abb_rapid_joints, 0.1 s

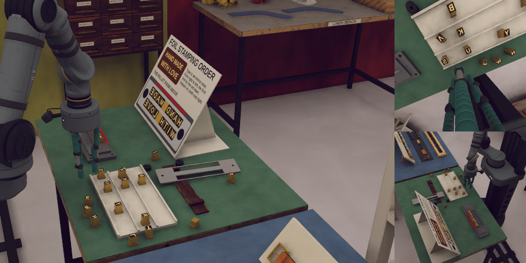R joints 68 -112 22 130 -9 33 17, 322 49 59, 0 0 -100, 31 -95 0, 36. Torso joints 742. Base. Camera 80 -1230 853, 37 81 -47, 91 -40 2
MoveAbsJ [68.4,-112.2,22.1,129.5,-8.7,32.8,17.5], vmax, fine, tool0;
g_MoveTo 35.7;
Set_torso [742.4];
Set_base [0.0,0.0,0.0];

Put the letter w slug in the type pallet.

MoveAbsJ [75.6,-110.0,18.3,137.2,-7.6,29.0,6.0], vmax, fine, tool0;
Set_base [0.0,0.2,0.0];
